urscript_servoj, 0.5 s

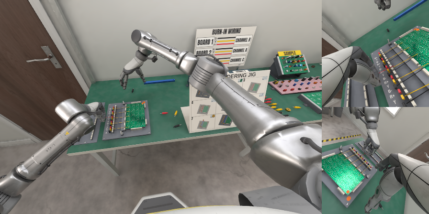R joints 79 17 -53 52 101 -80 -60, 724 56 148, -1 0 -100, -26 97 0, 104, tips 9 -10 133, 25 112 135, 7 113 135, -11 113 131. L joints 20 44 -33 122 24 -78 54, 592 244 32, 1 -12 -99, -100 0 -1, 0, tips 19 -47 122, 20 -56 123, 7 -47 77, -11 -44 68. Torso joints 711. Base. Camera 134 -9 598, 65 -10 -75, -15 -99 0
servoj([1.3832, 0.2994, -0.9182, 0.9132, 1.7710, -1.3942, -1.0404]) # right
rq_move(0) # right
set_thumb([0.009, -0.010, 0.133]) # right
set_index([0.025, 0.112, 0.135]) # right
set_middle([0.007, 0.113, 0.135]) # right
set_ring([-0.011, 0.113, 0.131]) # right
servoj([0.3509, 0.7691, -0.5747, 2.1329, 0.4152, -1.3656, 0.9491]) # left
rq_move(255) # left
set_thumb([0.019, -0.047, 0.122]) # left
set_index([0.020, -0.056, 0.123]) # left
set_middle([0.007, -0.047, 0.077]) # left
set_ring([-0.011, -0.044, 0.068]) # left
set_torso([0.711])
set_base([0.000, 0.000, 0.0000])

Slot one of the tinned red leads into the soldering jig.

servoj([0.4058, 0.6602, -0.6887, 2.2487, 0.4193, -1.6198, 1.0468]) # left
set_thumb([0.019, -0.051, 0.120]) # left
set_index([0.020, -0.054, 0.121]) # left
set_middle([0.006, -0.047, 0.077]) # left
set_ring([-0.010, -0.044, 0.069]) # left
set_base([0.000, 0.000, -0.0003])
